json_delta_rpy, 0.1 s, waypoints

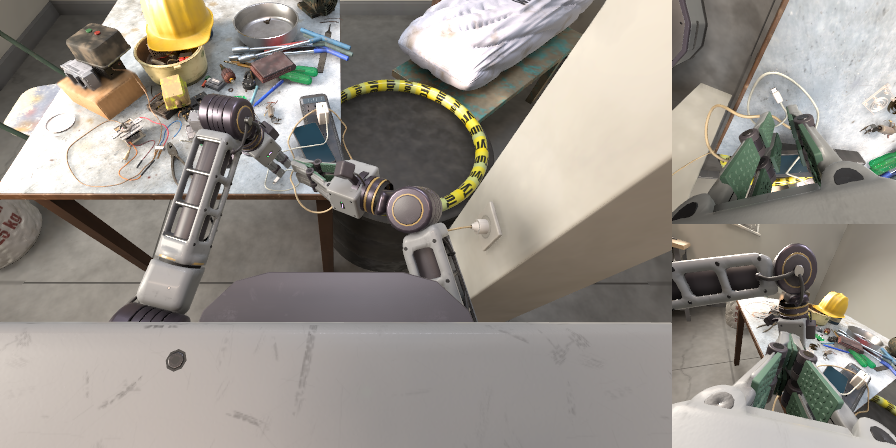R 469 64 936, 52 82 -25, 84 -54 1, 0. L 601 147 800, 30 -22 -93, 66 75 4, 20. Camera 90 0 1412, 48 0 -88, 0 -100 0

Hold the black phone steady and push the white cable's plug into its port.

{"right": {"position": {"x": 5.4, "y": 1.6, "z": -1.7}, "rotation": {"roll": 0.0, "pitch": 0.5, "yaw": -0.9}}, "left": {"position": {"x": 0.3, "y": -2.4, "z": -6.9}, "rotation": {"roll": -0.5, "pitch": 3.0, "yaw": 5.4}}}
